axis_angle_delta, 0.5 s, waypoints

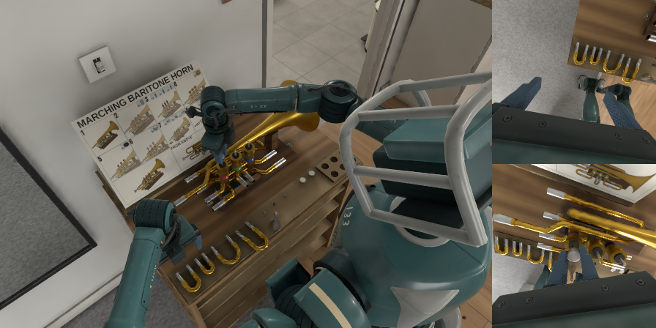R 546 51 216, -1 0 -100, 50 -86 0, 21. L 349 329 247, 1 0 -100, 0 -100 0, 110. Base. Camera -20 396 1037, 48 -37 -80, -64 -77 -3

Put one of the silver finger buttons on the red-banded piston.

right position: 0.0 0.0 -0.5; rotation: 0.06 -0.88 -0.46 0.1; gripper: 1.7
left position: 0.0 0.0 0.0
base: 0.0 0.0 0.0
